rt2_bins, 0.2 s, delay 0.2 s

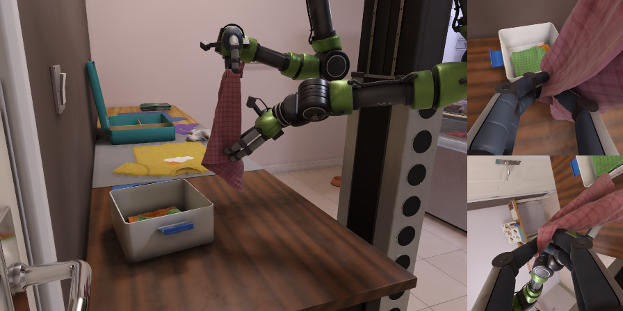R 351 -25 392, 19 80 -57, -14 -56 -82, 0, tips 0 -5 145, 12 2 147, -12 2 146. L 373 19 195, 77 -18 -62, -22 -98 0, 0, tips 0 6 145, 12 -3 146, -12 -3 147. Base. Camera 627 792 425, -31 -91 -28, -95 32 1

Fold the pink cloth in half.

0 117 117 120 109 138 135 255 128 128 128 128 128 128 128 128 128 116 138 137 126 157 135 255 128 128 128 128 128 128 128 128 128 128 128 128
